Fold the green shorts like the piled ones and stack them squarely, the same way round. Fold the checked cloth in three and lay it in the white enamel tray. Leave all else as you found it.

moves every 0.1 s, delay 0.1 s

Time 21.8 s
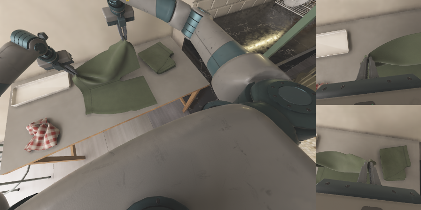C565 R450599408484593533591501542009e541563372 L371627366486594531591500542006e357570264 E472565

R480498509501499500500 L481498506 B487494497
R480498508 L481498506500499500500 B487494497
R481499508501499500500 L482498506 B488494497
R482499508 L483498506500498501500 B488494497
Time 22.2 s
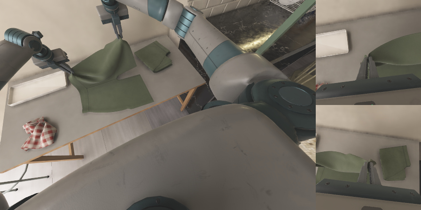C565 R442599412484593533590500543009e533561370 L364628369486594531590500543006e358569264 E472565

R483499508 L484498506 B489494497
R484498507500499501500 L485499505 B489494497
R484498506 L485499505 B489495497
R484498506 L486499505501499500500 B490495498
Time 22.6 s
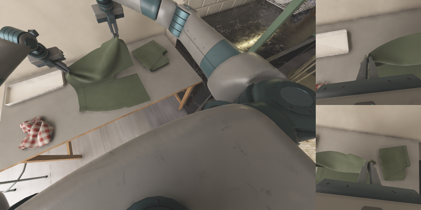C565 R437599414484593533590500544009e527559369 L359627371485594531590500544006e357568266 E472565

R485498505501499500500 L486498504 B491496498
R486499506 L487498504 B491496498
R487499506 L488499504 B491496498
R489498505 L489498503 B492496498
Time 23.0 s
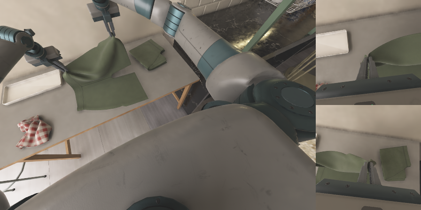C565 R431599417483593533589501545009e521557367 L353628373485594531589500545006e359568266 E472565

R490498504 L490498503 B493496498
R491499504 L490498503500499500500 B493497498
R491499503500499500500 L491499503 B494497498
R492498503 L492498502 B495497499
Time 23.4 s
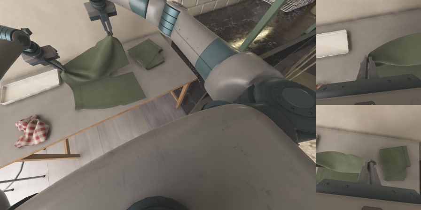C565 R427599418483593533589501545009e517556367 L350628374485594531589500545006e358568267 E472565

R493498503 L494498502 B495497499
R494499502 L495498502 B495498499
R496499501 L496498501 B496499499
R497498501 L496498500 B497499499
